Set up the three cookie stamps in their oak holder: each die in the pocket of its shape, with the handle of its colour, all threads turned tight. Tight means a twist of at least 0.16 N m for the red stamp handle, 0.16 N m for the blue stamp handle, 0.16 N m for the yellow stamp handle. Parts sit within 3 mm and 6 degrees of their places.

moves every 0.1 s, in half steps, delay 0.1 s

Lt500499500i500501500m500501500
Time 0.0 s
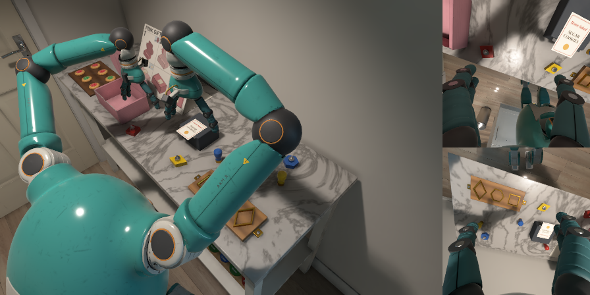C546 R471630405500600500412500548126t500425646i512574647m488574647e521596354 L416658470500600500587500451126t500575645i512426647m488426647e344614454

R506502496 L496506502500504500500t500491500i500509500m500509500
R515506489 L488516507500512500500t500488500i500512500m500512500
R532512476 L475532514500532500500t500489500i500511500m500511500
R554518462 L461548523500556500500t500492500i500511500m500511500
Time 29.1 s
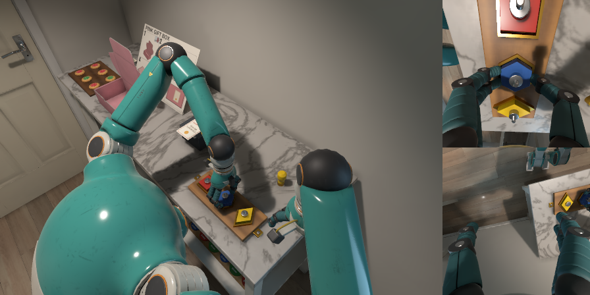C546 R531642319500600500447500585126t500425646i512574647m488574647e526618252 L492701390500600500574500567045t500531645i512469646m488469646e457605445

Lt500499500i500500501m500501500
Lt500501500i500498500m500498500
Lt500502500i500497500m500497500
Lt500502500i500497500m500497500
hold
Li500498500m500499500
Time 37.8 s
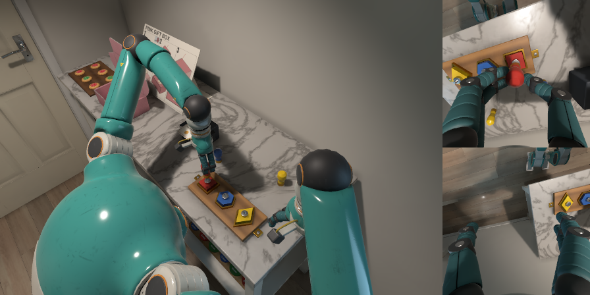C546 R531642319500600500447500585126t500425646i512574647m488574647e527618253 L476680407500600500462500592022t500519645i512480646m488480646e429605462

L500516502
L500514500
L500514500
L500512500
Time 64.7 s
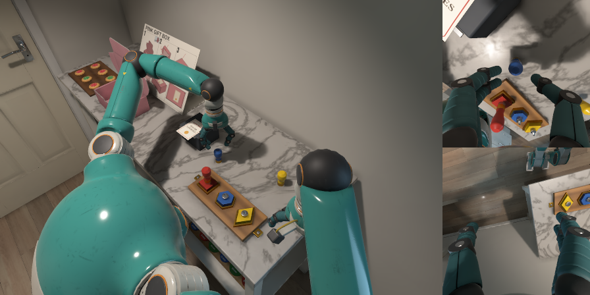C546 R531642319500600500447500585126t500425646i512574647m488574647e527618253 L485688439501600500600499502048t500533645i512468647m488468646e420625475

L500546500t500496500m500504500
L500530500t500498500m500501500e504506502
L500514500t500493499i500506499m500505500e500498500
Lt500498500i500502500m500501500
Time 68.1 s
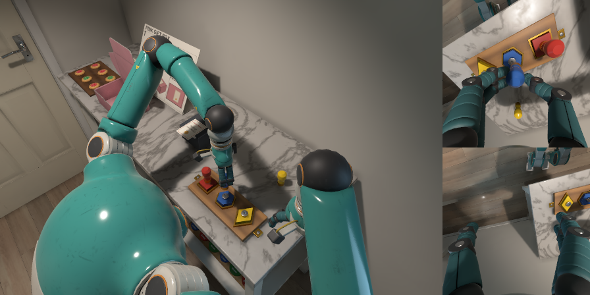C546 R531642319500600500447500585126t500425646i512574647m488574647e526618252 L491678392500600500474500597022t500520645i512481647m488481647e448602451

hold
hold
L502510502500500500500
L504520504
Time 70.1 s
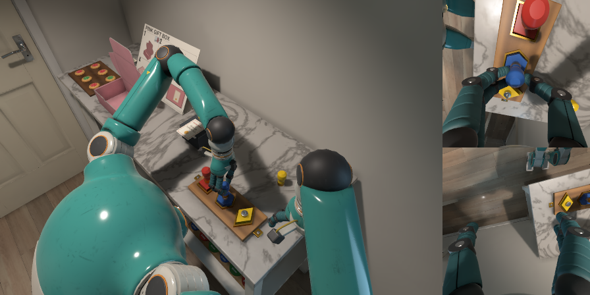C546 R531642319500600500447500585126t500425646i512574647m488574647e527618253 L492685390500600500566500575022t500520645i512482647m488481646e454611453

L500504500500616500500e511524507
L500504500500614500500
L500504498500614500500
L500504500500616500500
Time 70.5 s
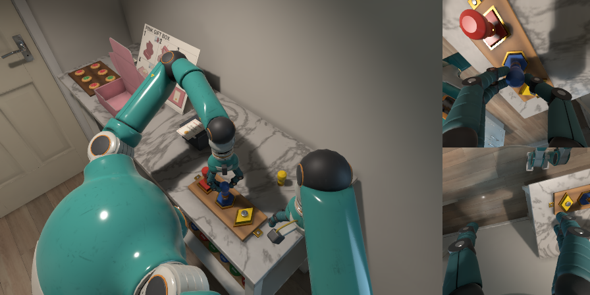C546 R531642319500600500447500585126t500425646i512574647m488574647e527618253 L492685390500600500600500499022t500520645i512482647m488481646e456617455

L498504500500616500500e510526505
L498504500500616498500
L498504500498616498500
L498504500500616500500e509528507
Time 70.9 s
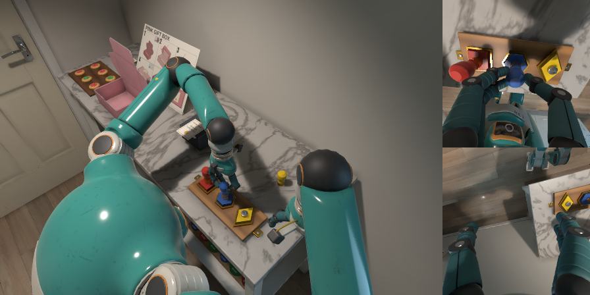C546 R531642319500600500447500585126t500425646i512574647m488574647e527618253 L492685390501600500563500423022t500520645i512482647m488481646e459623457

L500504500500616500500
L500504500500616500500e508524503
L498504502500616500500
L498504502500616500500
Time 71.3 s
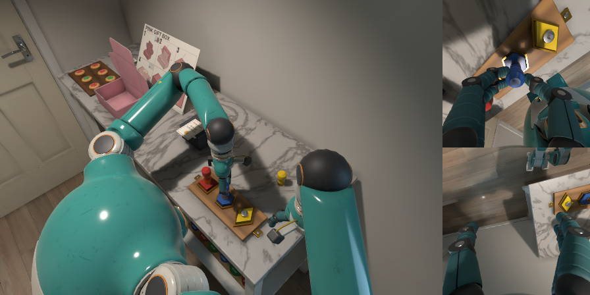C546 R531642319500600500447500585126t500425646i512574647m488574647e527618253 L492685390500600500482500402022t500520645i512482647m488481646e460628458

L500504502500616500500e506526506
L500504502500614500500
L500504502500614500500
L500504502498616500500e504526504
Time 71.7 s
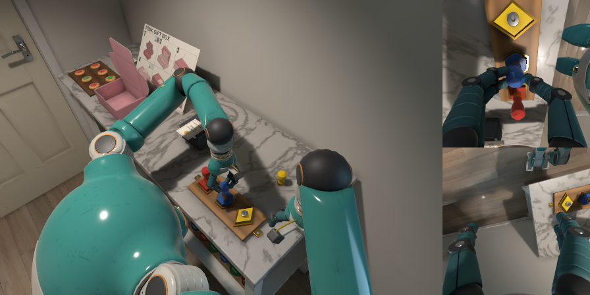C546 R531642319500600500447500585126t500425646i512574647m488574647e527618253 L492685390501600500414501450022t500520645i512482647m488481646e462633458

L500504504500616500500
L500504502500616500500
L500504502500616502500
L502504502500612500500e506520500
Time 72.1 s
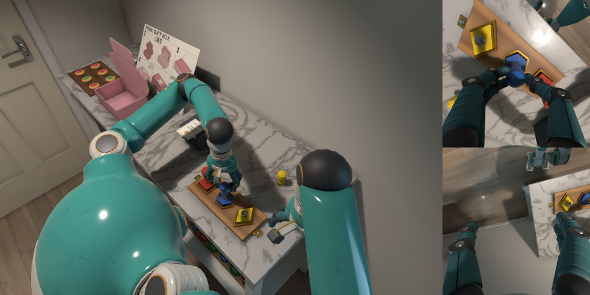C546 R531642319500600500447500585126t500425646i512574647m488574647e526618252 L491685390500600500406501534022t500520645i512482647m488481646e463639459

L502504502500600500500
L502504502500584500500
L502504502500550500500
hold
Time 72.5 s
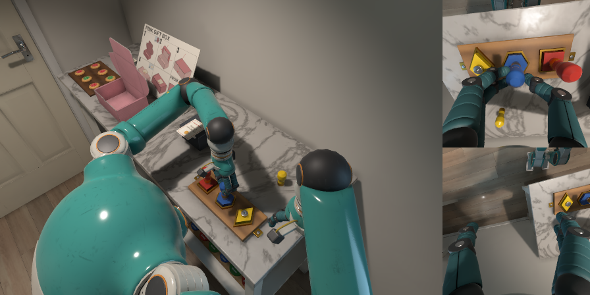C546 R531642319500600500447500585126t500425646i512574647m488574647e527618253 L492685391500600500448500585022t500520645i512482647m488481646e465643459

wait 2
Lt500492497i500507498m500506498
L502502500t500499500i500501500m500501500
L500500500t500501500i500499500m500498500
L500500502500494500500t500502500i500497500m500497500
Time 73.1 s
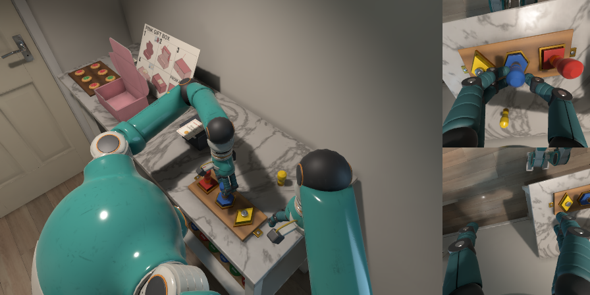C546 R531642319500600500447500585126t500425646i512574647m488574647e527618253 L492685390500600500450500587024t500521646i512481647m488481647e465644458

L500500502500454500500t500503500i500496500m500496500
L500500500502412500500t500505500i500494500m500495500e494478502
L500500500502396502500t500503500m500497500
L500500498500392502500t500502500i500497500m500498500
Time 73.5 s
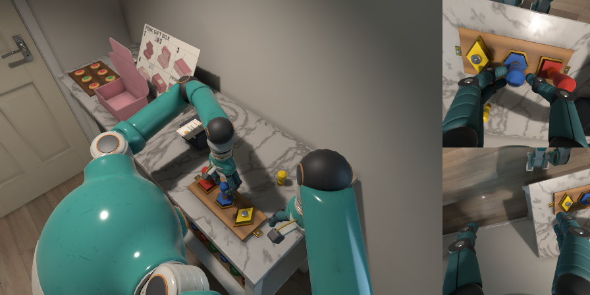C546 R531642319500600500447500585126t500425646i512574647m488574647e527618253 L492685391500600500418500557033t500526646i512476647m488476647e464641459

L500500498500392500500e494476498
L500500500500392500500
L500500500500392500500
L500500500500392500500e492474499
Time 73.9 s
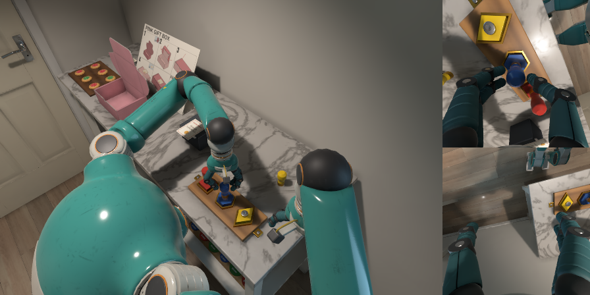C546 R531642319500600500447500585126t500425646i512574647m488574647e527618253 L492685390500600500402500479035t500526646i512474647m488475647e463637459

L500500500500390500500i500501500
L500498498500390500500
L502500498500392500500
L502500500502392500500e494472494
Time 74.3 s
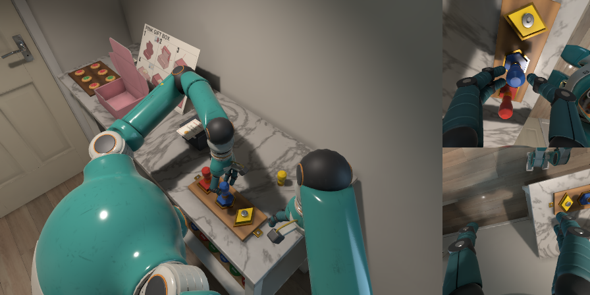C546 R531642319500600500447500585126t500425646i512574647m488574647e526618252 L492685390500600500449500414035t500527646i512475647m488475647e461632458

L502500500500392502500
L500500500500392500500
L500500500500392500500e492474495
L500500502500392500500
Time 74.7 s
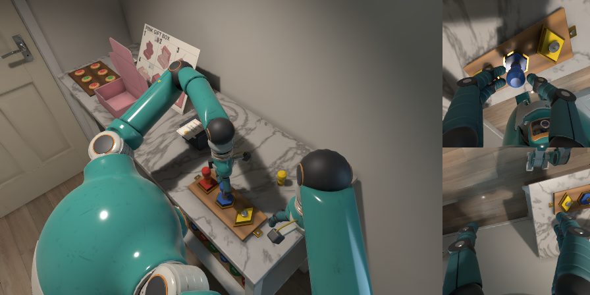C546 R531642319500600500447500585126t500425646i512574647m488574647e526618252 L492685390500600500529500404035t500527646i512475647m488475647e460627458

L502500502500390500500
L502500500500390500500e491474493
L500500500500392502500
L500500502500392502500
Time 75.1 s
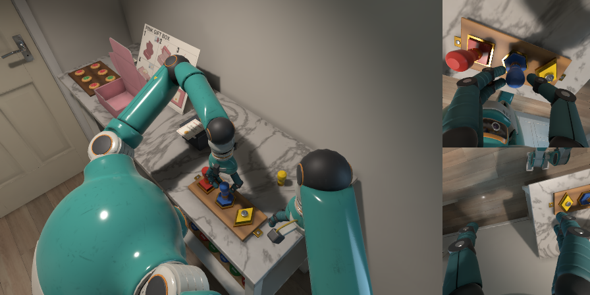C546 R531642319500600500447500585126t500425646i512574647m488574647e527618253 L492685390500600500590500457035t500527646i512475647m488475647e458621456

L500500502502392500500e491472491
L500500502502394500500
L500500500500406500500
L500500500500422500500t500495500i500505500m500504500
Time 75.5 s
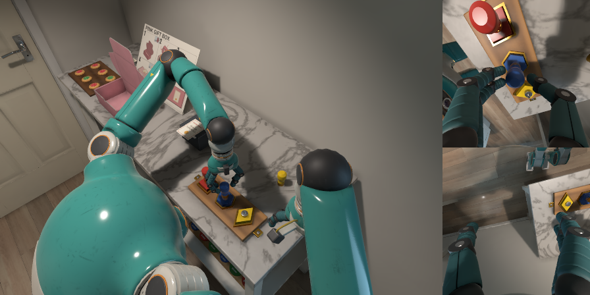C546 R531642319500600500447500585126t500425646i512574647m488574647e527618253 L492685391500600500594500535035t500527646i512475647m488475647e456615455

L500500500500454500500i500506500m500505500
Lt500495500i500506500m500505500
Lt500495500i500503500m500505500
Lt500499500i500501499m500505500
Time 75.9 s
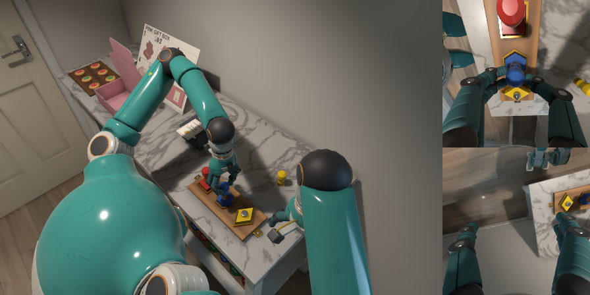C546 R531642319500600500447500585126t500425646i512574647m488574647e527618253 L492685390500600500580500560025t500522646i512479647m488479647e455613454

Lt500494498i500506498m500504499
Lt500489496i500511497m500508497
Lt500488496i500511497m500508497
L500500500500508500500t500488496m500509497
L500500500500546500500e502506502
L500502500500586500500
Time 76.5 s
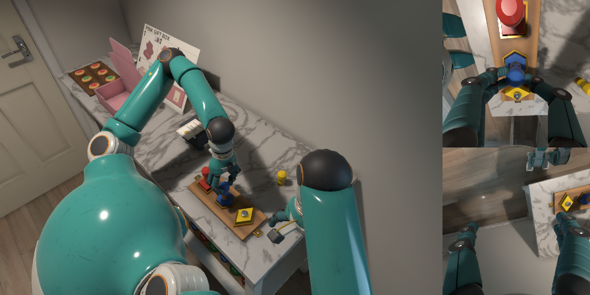C546 R531642319500600500447500585126t500425646i512574647m488574647e527618253 L492685390500600500582500557023t500520646i512481647m488481647e455614454

L500502500500604500500
L500502500500608500500e509524509
L500502500500608500500t500486495i500511497m500510497
L500502498500608500500t500485494i500513496m500511496
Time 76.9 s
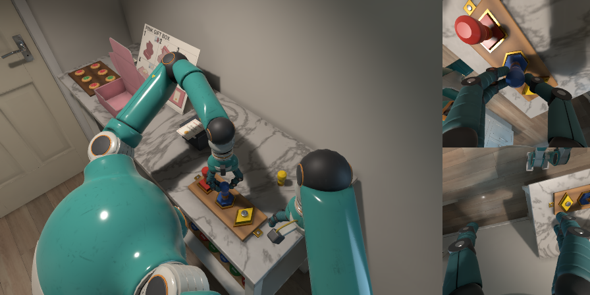C546 R531642319500600500447500585126t500425646i512574647m488574647e527618253 L492685390500600500599500489023t500520646i512481647m488481647e457618456

L500502500500610500500t500486495i500511497m500510497e508524505
L500502500500610500500t500485494i500512496m500511496
L498502500498608500500t500487495i500511496m500509497
L498502500498608500500t500485494i500512496m500511496e505522508
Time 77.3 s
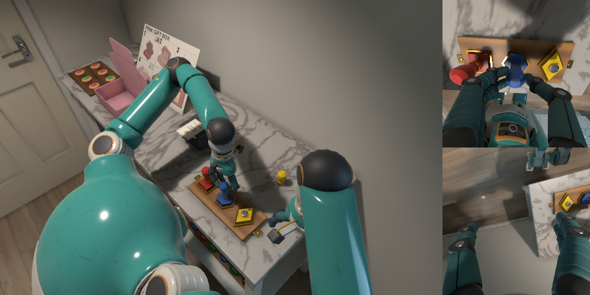C546 R531642319500600500447500585126t500425646i512574647m488574647e527619253 L492686390500600500559500419022t500520645i512481647m488481646e459624457

L498502500500608500500t500483494i500513496m500512496
L500502500500608498500
L500502502500610500500t500486495i500511497m500510497
L500502502500610500500t500484494i500513496m500511496e506522504
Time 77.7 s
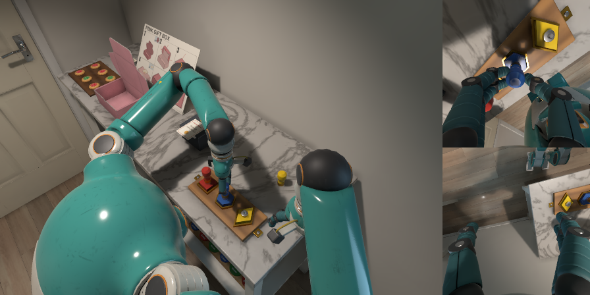C546 R531642319500600500447500585126t500425646i512574647m488574647e526618252 L492686390500600500481500402022t500520645i512481647m488481646e461629458

L500502502500608500500t500483493m500512496
L498502502500608500500
L498502502500608500500e506522502
L500502502500608500500
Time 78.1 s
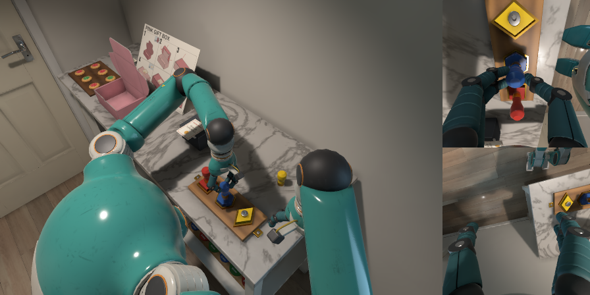C546 R531642319500600500447500585126t500425646i512574647m488574647e526618252 L492686390500600500415500448022t500520645i512481647m488481646e462634458

L500502502500608500500e506520500
L500502502500606500500
L500502502498596500500
L500502502500578500500t500489496i500510497m500508497
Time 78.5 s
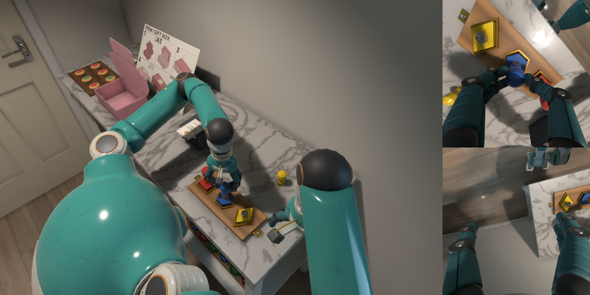C546 R531641319500600500447500585126t500425646i512574647m488574647e526618252 L491686390501600500403500526022t500520645i512481647m488481646e463639459

L502502502500546500500t500487495i500511496m500509497
Lt500485495i500512496m500511497
Lt500483494i500513496m500512496
hold
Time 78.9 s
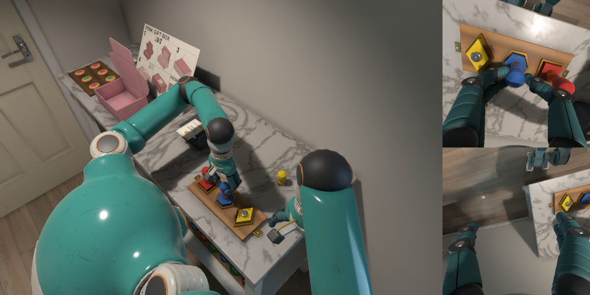C546 R531642319500600500447500585126t500425646i512574647m488574647e526618252 L492686390500600499420501560022t500520645i512481647m488481646e464642459

Lt500488496i500510497m500509497
L500500500t500496499i500504499m500503499
L500498500t500501500i500499500m500499500
Lt500502500i500498500m500498500
L502498500500492500500t500503500i500497500m500497500
L500498500502454500500t500504500i500496500m500496500e496480500
L500498500502414500500t500504500i500495500m500496500
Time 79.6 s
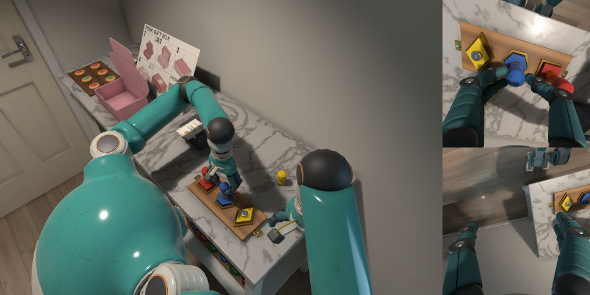C546 R531642319500600500447500585126t500425646i512574647m488574647e526618252 L492685390500600500416500554029t500524646i512478647m488478647e464642459

L500498498500396500500t500502500i500497500
L500500498500392500500
L500502500500390500500e492472499
L500500500500390500500
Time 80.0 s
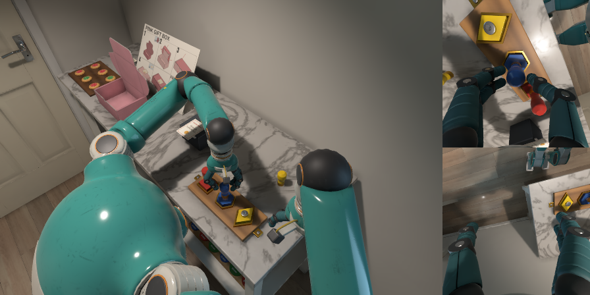C546 R531642319500600500447500585126t500425646i512574647m488574647e527618253 L492685390500600500402500479035t500526646i512474647m488475647e463637458

L500500500500392500500
L500500500500392500500
L502500498500392500500e492474499
L502500500500392500500
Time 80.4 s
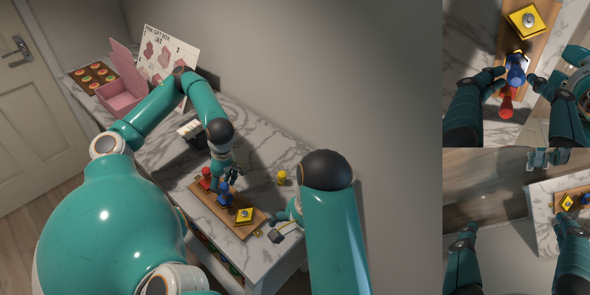C546 R531642319500600500447500585126t500425646i512574647m488574647e527619253 L492685390500600500450500414035t500526646i512474647m488475647e461632458

L502500500500392500500
L500502500500390500500e492476497
L500500500500390500500
L500500500500392500500
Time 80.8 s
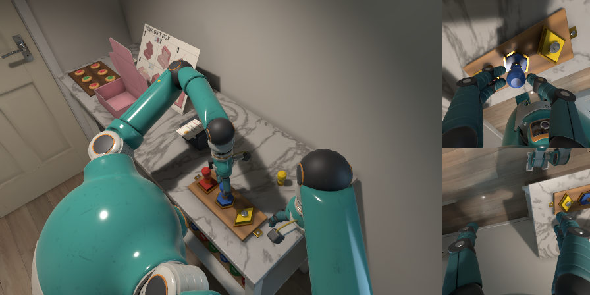C546 R531642319500600500447500585126t500425646i512574647m488574647e526618252 L492686390500600500530500405035t500526646i512474647m488475647e460626457

L502500502500392502500e492476495
L502498502500392500500
L500500500500392500500
L500500500500392500500e491474493
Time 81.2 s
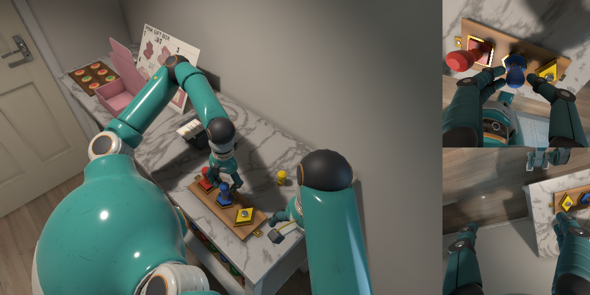C546 R531642319500600500447500585126t500425646i512574647m488574647e527618253 L492685390500600500590500457035t500526646i512474647m488475647e458621456

L500500502500392500500
L500500502500394502500
L500502500500406502500e493478490
L500500500502422500500t500495500i500505500m500504500
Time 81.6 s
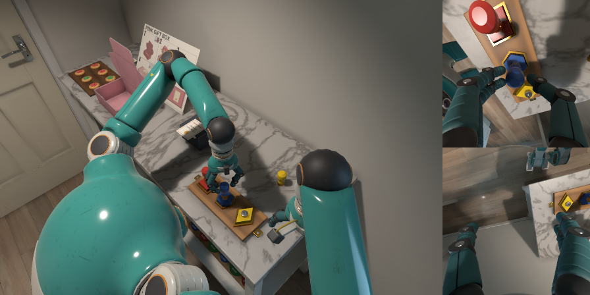C546 R531642319500600500447500585126t500425646i512574647m488574647e526618252 L492686391500600500594500535035t500526646i512474647m488475647e456616455

L498500500500454500500t500494500i500506500m500505500
Lt500494500i500506500m500505500
Lt500494500i500506500m500505500
Lt500498499i500502499m500501500
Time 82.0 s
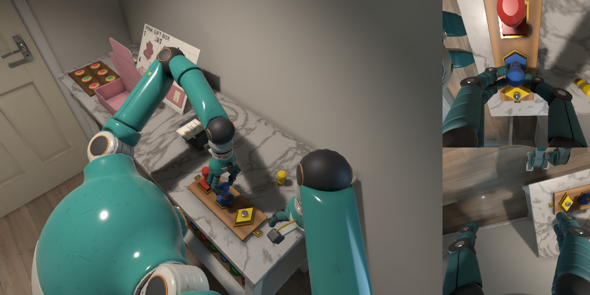C546 R531642319500600500447500585126t500425646i512574647m488574647e527618253 L492686390500600500580500560025t500521646i512479648m488479647e455613454

Lt500493497i500506497m500505498
Lt500487495i500511496m500510497
Lt500483493i500514495m500513495
L500500500500508500500m500512496
L500500500500546500500m500512496
L500500500500586500500
L500502498500604500500e509520507
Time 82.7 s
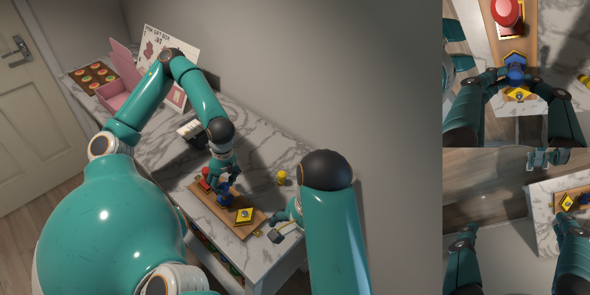C546 R531642319500600500447500585126t500425646i512574647m488574647e527618253 L492686391500600500588500547022t500519645i512481646m488480646e455614454

L500502498500608498500
L500502500500610498500
L500500500500610500500
L500500500500608500500e508520503
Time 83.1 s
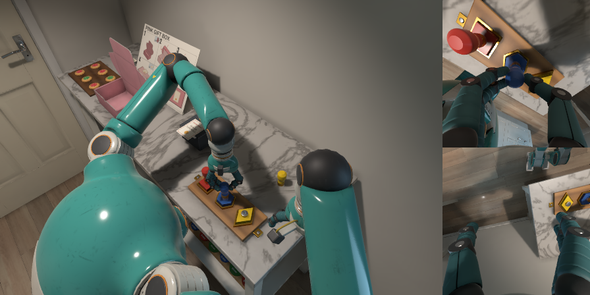C546 R531642319500600500447500585126t500425646i512574647m488574647e527618253 L492686390500600500595500468022t500519645i512481646m488480646e457620456

L498502500500608500500
L498502500500608500500
L498502500500608500500
L500502500500608500500e508522503
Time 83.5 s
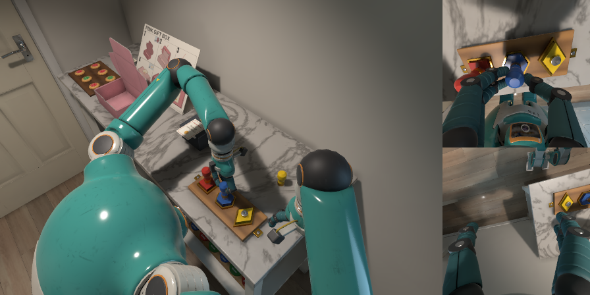C546 R531642319500600500447500585126t500425646i512574647m488574647e527618253 L492686390500600500541500409022t500519645i512481646m488480646e459625457

L498502500500610500500
L498502500498610500500
L500502502498608500500e504524506
L500502502500608500500
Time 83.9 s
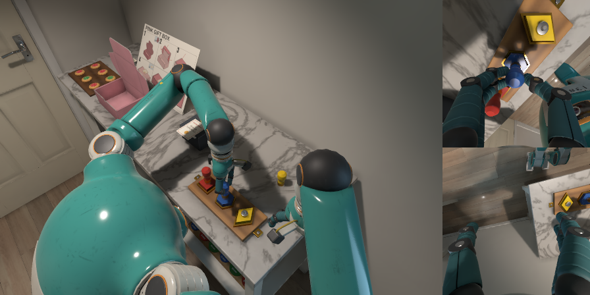C546 R531642319500600500447500585126t500425646i512574647m488574647e527618253 L492686390500600500461500408022t500519645i512481646m488480646e461631458

L500502502500608498500e504518502
L500502502500608500500
L500502502500608500500
L500502502498610500500
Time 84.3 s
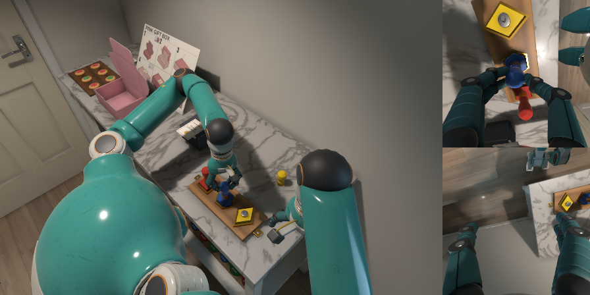C546 R531641319500600500447500585126t500425646i512574647m488574647e526618252 L491686390500600500406500466022t500519645i512481646m488480646e462635459

L500502502498608500500e504522502
L500502502500594500500
L502502500500576500500
L502502500500546500500
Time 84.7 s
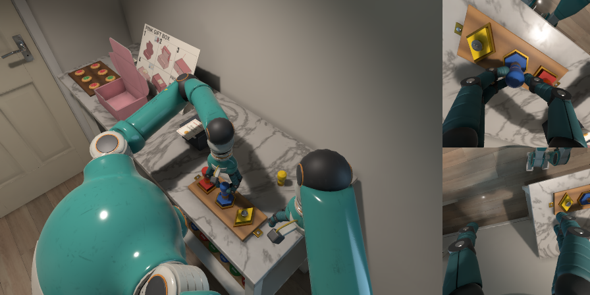C546 R531642319500600500447500585126t500425646i512574647m488574647e526618252 L491686391500600500409500542022t500519645i512481646m488480646e463640459

hold
hold
hold
L500500500t500492497i500507498m500506498
L500498500t500499500i500501500m500501500
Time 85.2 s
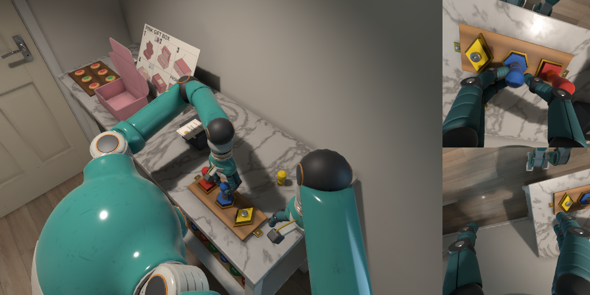C546 R531642319500600500447500585126t500425646i512574647m488574647e526618252 L492686390500600500420500560022t500519645i512481646m488480646e464642459

Lt500501500i500498500m500498500
L502496500500492500500t500502500i500497500m500497500
L500498500500454500500t500503500i500496500m500496500
L500500500500414500500t500503500e492474501
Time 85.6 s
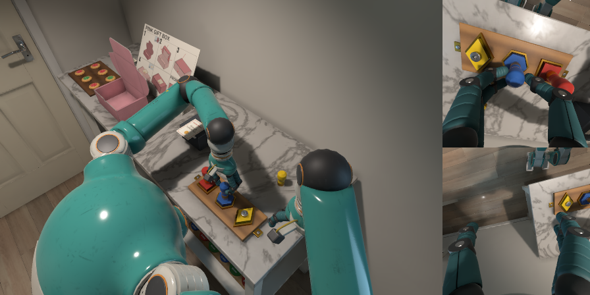C546 R531642319500600500447500585126t500425646i512574647m488574647e526618252 L492686390500600500418500558027t500522646i512478647m488478646e464641459

L500500498500396500500
L500500498500392500500t500502500i500498500
L500500500500390500500t500502500
L500500500500390502500e494474498
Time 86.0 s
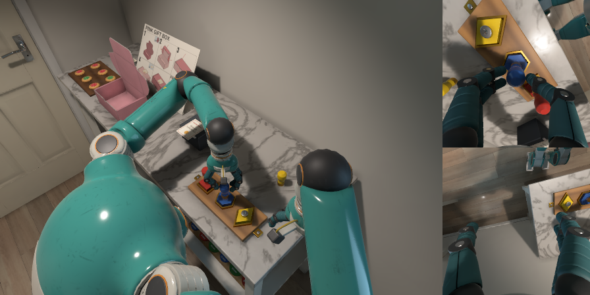C546 R531642319500600500447500585126t500425646i512574647m488574647e527618253 L492686390500600500401500489033t500525646i512475647m488475646e463636459

L500500500500392502500m500499500
L502500500502392500500
L502500500502392500500
L500500500500392500500e492472495
